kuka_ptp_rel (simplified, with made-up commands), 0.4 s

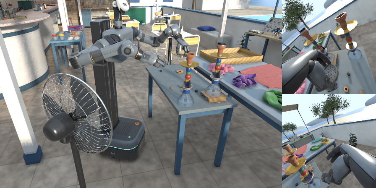R joints -40 70 51 132 95 -45 61, 477 -373 1110, 34 74 -58, 91 -42 -1, 46, tips 17 15 123, 26 78 125, 6 78 124, -13 40 67. L joints 39 55 -25 125 59 -85 35, 553 139 1027, -3 -5 -100, -91 42 1, 56, tips 16 -10 124, 27 -82 124, 6 -83 125, -13 -42 57. Torso joints 619. Base. Camera 731 -1534 1492, -28 85 -45, 95 30 -1

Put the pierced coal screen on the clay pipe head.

R: GRIP(46.6)
L: PTP_REL {A1 17.39, A2 -10.76, A3 -9.09, A4 -11.64, A5 -3.66, A6 -5.72, A7 8.14}
L: GRIP(41.7)
